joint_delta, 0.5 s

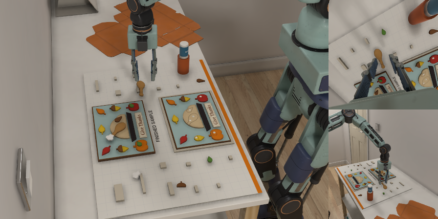R joints -8 63 -44 90 54 51 44, 535 -194 68, -1 2 -100, -98 20 1, 44. Torso joints 440. Base. Camera 711 1060 1018, -14 -74 -66, -98 20 -1

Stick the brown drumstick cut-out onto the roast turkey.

R544533515437493503467500 B500500500
